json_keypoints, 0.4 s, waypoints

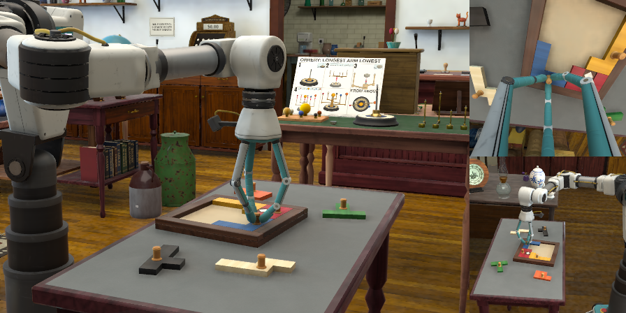R 580 -153 837, -1 -1 -100, 46 89 -1, 10, tips 0 -9 198, 11 7 199, -10 7 199. Base. Camera 873 -1248 1166, -29 94 -19, 96 29 0
{"arm": {"points": [581.1, -151.8, 956.9, 573.3, -165.9, 837.1, 586.7, -139.6, 836.7], "thumb": [0.0, -9.0, 198.4], "index": [10.6, 7.1, 199.2], "middle": [-9.6, 6.7, 198.7]}, "base": [0.0, 0.0, 0.000]}

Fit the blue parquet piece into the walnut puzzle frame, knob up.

{"arm": {"points": [580.9, -152.5, 960.2, 570.1, -172.2, 840.4, 589.3, -134.8, 839.9], "thumb": [0.0, -17.4, 199.5], "index": [16.3, 9.5, 199.2], "middle": [-15.4, 8.9, 199.8]}, "base": [-0.2, -0.1, 0.000]}
